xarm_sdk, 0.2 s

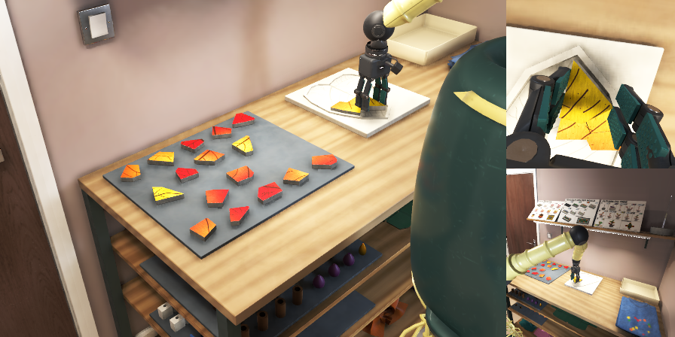R 632 -435 69, 0 1 -100, 22 98 1, 57. Base. Camera -217 861 855, 60 -57 -56, -70 -71 -3
arm.set_servo_cartesian([632.1, -434.5, 69.2, 179.5, 0.1, 167.5])
arm.set_gripper_position(434)
base.move(0.0, 0.0, 0.0)

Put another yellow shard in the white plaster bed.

arm.set_servo_cartesian([632.3, -435.1, 64.7, 179.5, 0.1, 167.6])
arm.set_gripper_position(370)
